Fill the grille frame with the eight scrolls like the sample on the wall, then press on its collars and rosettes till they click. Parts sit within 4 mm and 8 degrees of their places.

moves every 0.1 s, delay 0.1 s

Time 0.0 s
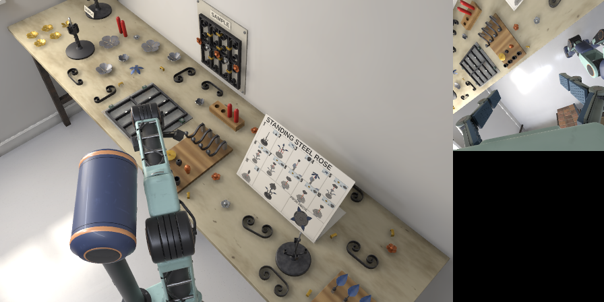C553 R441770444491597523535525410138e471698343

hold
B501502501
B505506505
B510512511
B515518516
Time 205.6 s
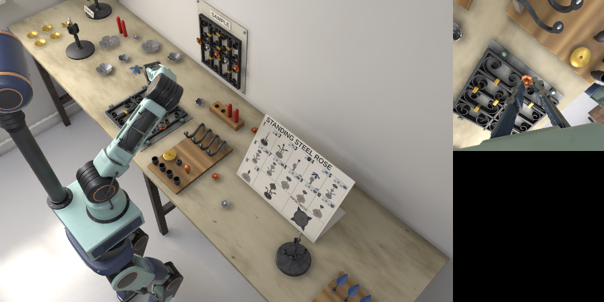C553 R431843550500600500510500401037e452729473

R537482452499502503500e511481446
R538489449499502503500e508485447
R539494448499503503500e506489448
R539498447499503502500e505493450
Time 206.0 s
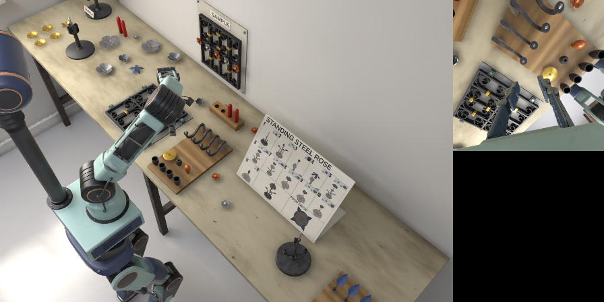C553 R444836532497600501507501400048e455723455

R539501448499502502500e503496453
R538503449499502502500e502499456
R539505449499503502500e502502458
R539507449499502502500e502505460
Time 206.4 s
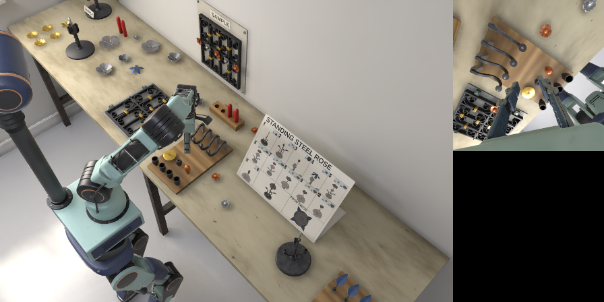C553 R461836509493600501504501400048e456721434

R539508449499502502500e502507463
R539510449499503502500e502509465
R538512449499503502500e503512467
R538515449499502502500e504515469
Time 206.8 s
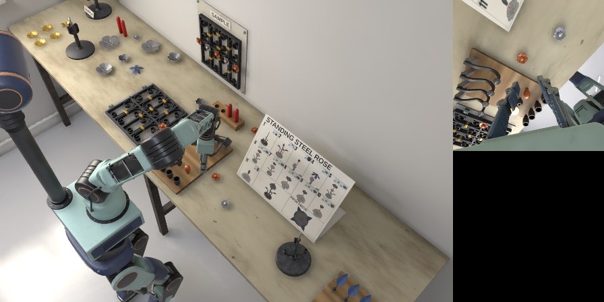C553 R480840484489599501499501400048e457726413

R537517452499502501500e505516473
R534521455499502501500e507518476
R529523462500502501500e508519481
R518522476e508516490
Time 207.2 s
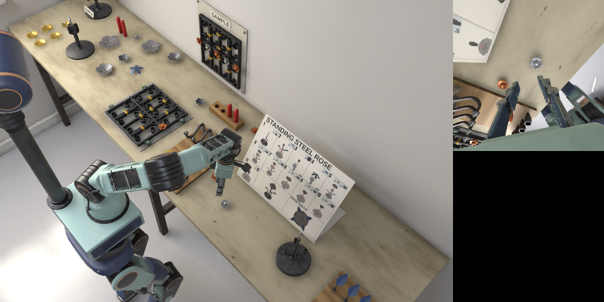C553 R495848464486599501496500400048e460734402

R508519489e507511497
R502511497
R501504500
hold
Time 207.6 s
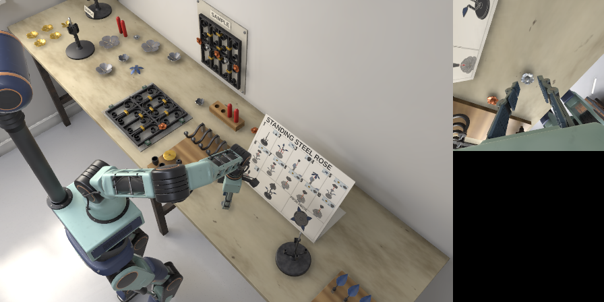C553 R499855459486599501496500400048e462737401

hold
hold
R499502501
R499504503499501501500
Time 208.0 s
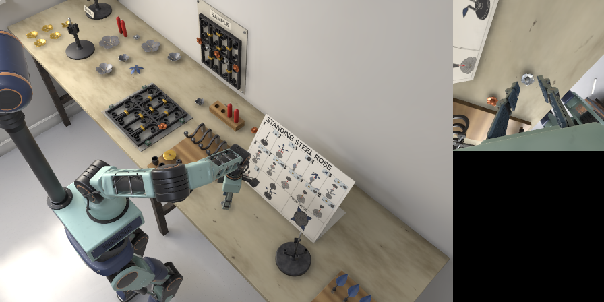C553 R499855459486599501496500400048e462737401

R499508502
R500510501500500500500
R500511500
R500510500
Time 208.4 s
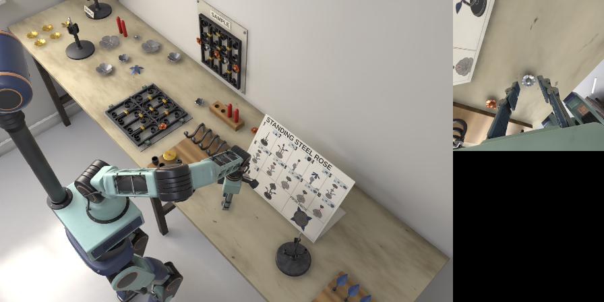C553 R498858459486599500495500400048e464739402

R500508500
R500505500
hold
hold
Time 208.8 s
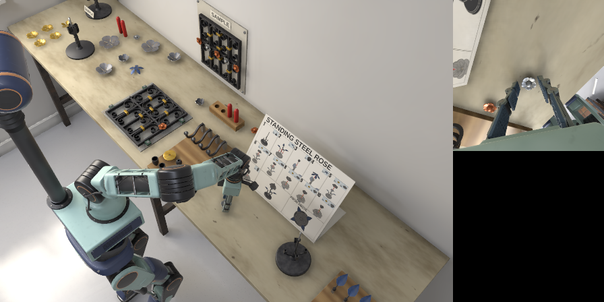C553 R498861459486599500495500400048e465740403

R500500500500500500460
R500500500500500500460
R500500500500500500460
R500500500500500500460
hold
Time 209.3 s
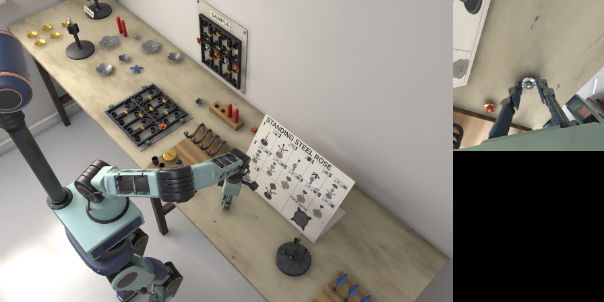C553 R498861459486599500495500400035e465740403

hold
hold
hold
R499489501
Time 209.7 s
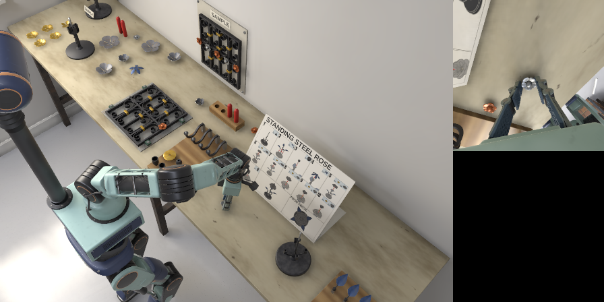C553 R498861459486599500495500400034e465740403

R496477505e491489499
R487468517500499500500e489483505
R477465531e489478513
R468470542499498501500e492479522
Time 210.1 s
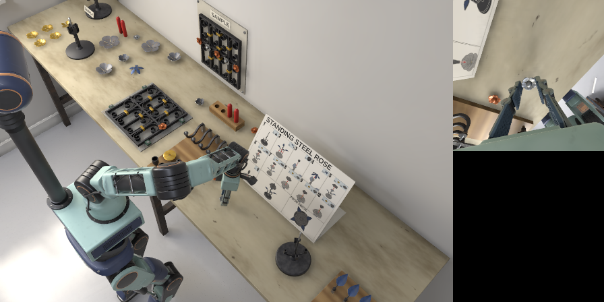C553 R496853463486599501496500400034e462736403

R464477547500498501500e496483527
R462484550500498501500e499488529
R462489550500498500500e502492531
R462492551501498500500
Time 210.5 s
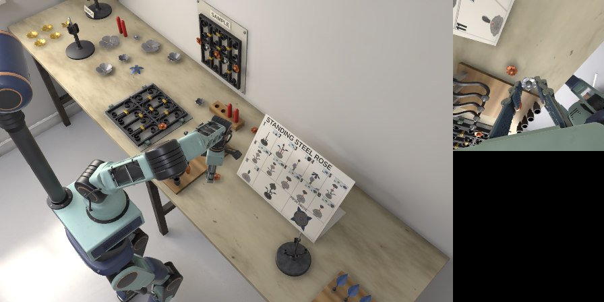C553 R479842485486599499499499400034e460727418

R462494551501498501500
R461496551501498501500e504500539
R461497551501498500500e504503540
R460499552501498500500e502505543
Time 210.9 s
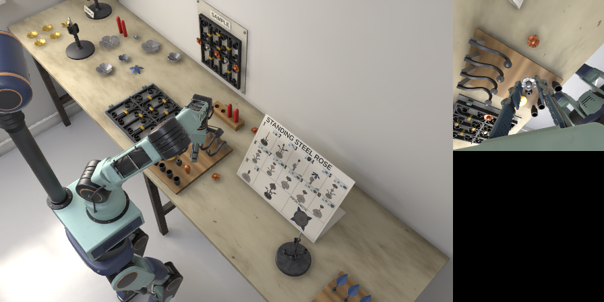C553 R462840508486599499502499400034e461726436

R462500551501498500500e500506545
R461502551501498501500e499509547
R462503550501498500500e497511548
R462505551501498500500e494513549
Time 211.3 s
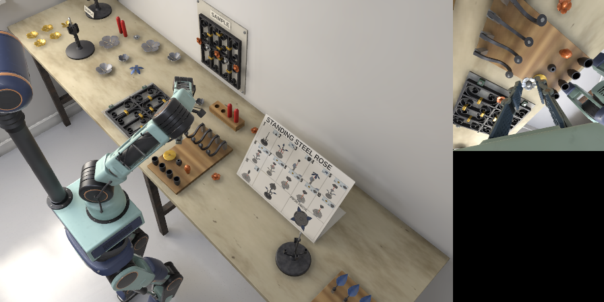C553 R447840527486599499505499400034e461728451

R461506551501498500500e491516550
R461509552501498500500e489519550
R463511549501498500500e486520549
R466514545501498500500e484522545
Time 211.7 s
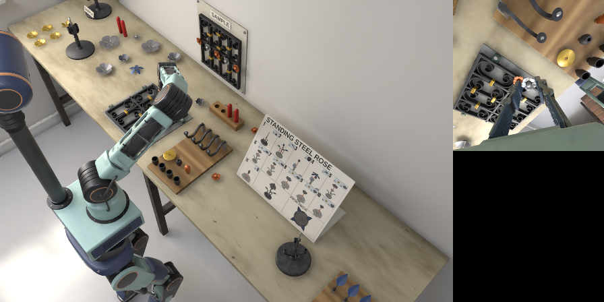C553 R431842550486599498508499400034e458736474

R471518539e484523539
R481519526501499500500e490519526
R492517512e497512513
R498510504
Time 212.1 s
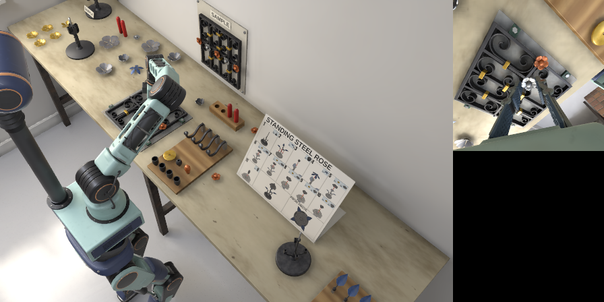C553 R417851567486599497510499401034e451746492

R501504501
hold
hold
hold
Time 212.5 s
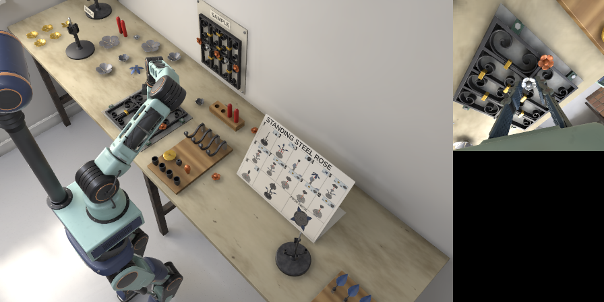C553 R417853567486599498510500401034e451747492

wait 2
R500501499
R499503499
R499505500
R500505500
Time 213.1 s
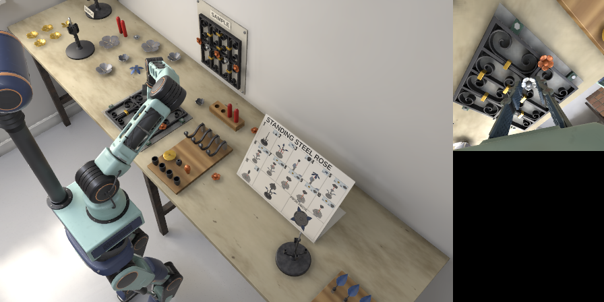C553 R417854567486599498510500401034e451747492

R500505500
R500505500
hold
hold
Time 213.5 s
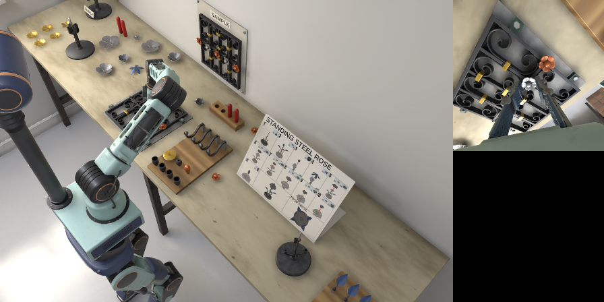C553 R417855567486599498510500401034e452748493

hold
R500500500500500500510
R500500500500500500509
hold
hold
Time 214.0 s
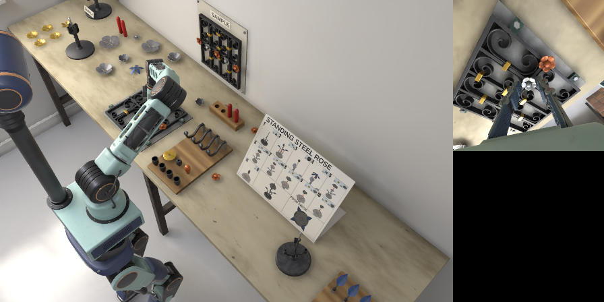C553 R417855567486599498510500401044e452748493

R499496499501500496500
R498489499502500488500
R497487499502500487460
R498492500501500492460
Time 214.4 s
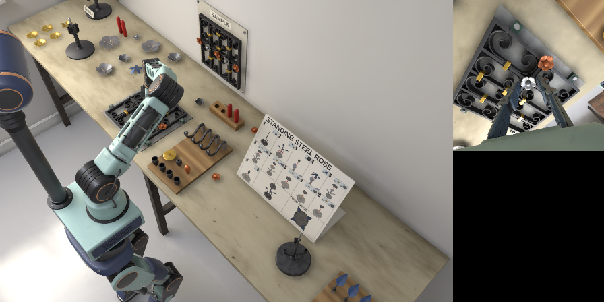C553 R417852567496600500510501401042e445741494

R501498500500500498462
hold
hold
hold
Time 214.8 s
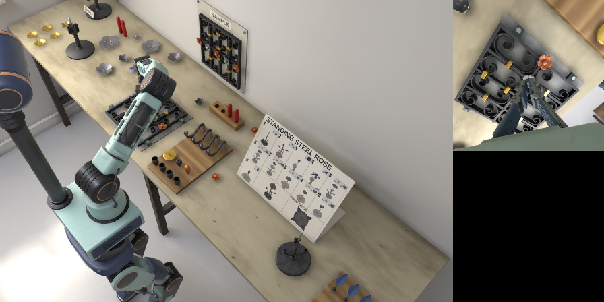C553 R417851567500600501510501401000e444740494

R500502500
R500504500
R500507500
R500509500
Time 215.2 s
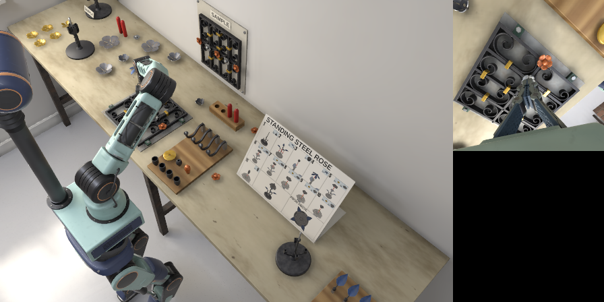C553 R417852567500600501510501401000e444740494

R500511499
R500516499499500500500e503510505
R500518499
R500518499
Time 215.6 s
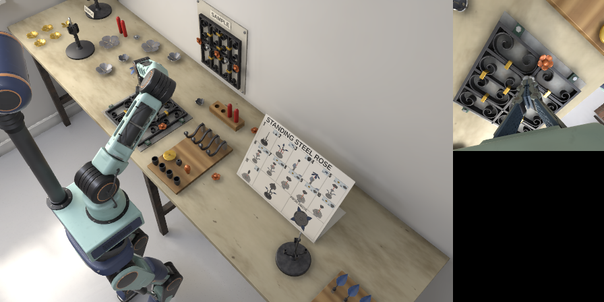C553 R416853567500600501510501401000e444742495

hold
hold
R502499498499500500510
R505482493500501500540
